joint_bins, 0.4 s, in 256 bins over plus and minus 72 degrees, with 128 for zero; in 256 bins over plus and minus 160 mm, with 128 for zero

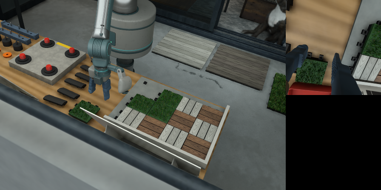R joints -39 53 86 8 40 16, 508 417 66, -4 8 -100, -28 95 9, 65. Torso joints 282. Base. Camera 1064 1111 919, -55 -48 -68, -71 70 8

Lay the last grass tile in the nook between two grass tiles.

131 131 124 128 129 125 186 128 128 128 128
